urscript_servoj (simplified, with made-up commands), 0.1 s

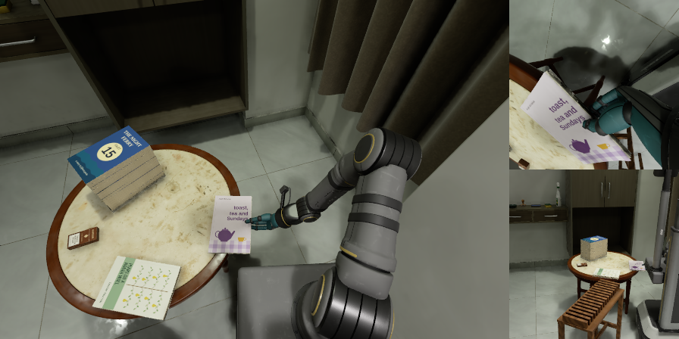R joints 25 58 19 123 73 31 6, 356 159 474, 5 99 -11, 0 -11 -99, 3, tips 13 31 105, 19 47 105, 6 47 105. Torso joints 267. Base. Camera 14 155 1230, 60 -3 -80, -5 -100 0
servoj([0.4417, 1.0203, 0.3360, 2.1524, 1.2788, 0.5426, 0.1032])
rq_move(244)
set_thumb([0.013, 0.031, 0.105])
set_index([0.019, 0.047, 0.105])
set_middle([0.006, 0.047, 0.105])
set_torso([0.267])
set_base([0.000, 0.000, 0.0000])

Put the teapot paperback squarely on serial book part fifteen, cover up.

servoj([0.4417, 1.0185, 0.3364, 2.1538, 1.2791, 0.5418, 0.1039])
rq_move(255)
set_thumb([0.017, 0.060, 0.090])
set_index([0.017, 0.033, 0.099])
set_middle([0.004, 0.033, 0.098])
set_base([0.000, 0.000, -0.0001])
